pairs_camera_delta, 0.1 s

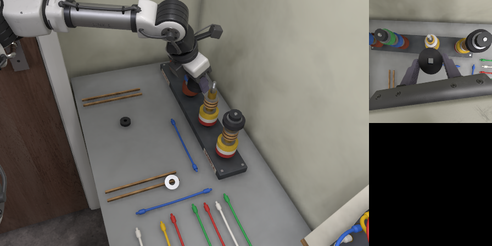R 34 -109 824, 27 43 86, 61 61 -50, 52. Base. Camera 1555, 8 -67 -74

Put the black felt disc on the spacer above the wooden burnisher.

position x=+14 y=-6 z=+3 rotation rx=+0.0 ry=+2.0 rz=+1.6 grip=-3
